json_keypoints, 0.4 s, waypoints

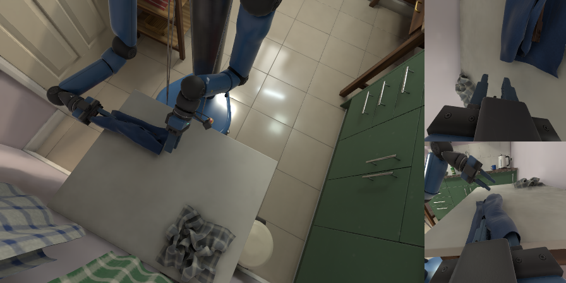R 494 -120 805, 0 100 -5, 100 1 8, 28. L 479 140 845, 75 -1 -66, -66 1 -75, 30. Base. Camera 606 305 1521, -30 -6 -95, -44 89 8
{"right": {"points": [494.4, -240.2, 810.8, 470.3, -120.4, 803.0, 518.2, -120.2, 807.1]}, "left": {"points": [389.1, 140.9, 924.5, 462.2, 140.3, 826.1, 495.3, 139.7, 863.4]}, "base": [0.0, 0.0, 0.000]}

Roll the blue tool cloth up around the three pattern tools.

{"right": {"points": [491.0, -240.2, 812.7, 469.1, -120.6, 802.6, 510.8, -119.9, 815.5]}, "left": {"points": [389.0, 140.6, 924.3, 462.1, 140.0, 825.9, 495.3, 139.4, 863.2]}, "base": [0.0, -0.2, 0.000]}
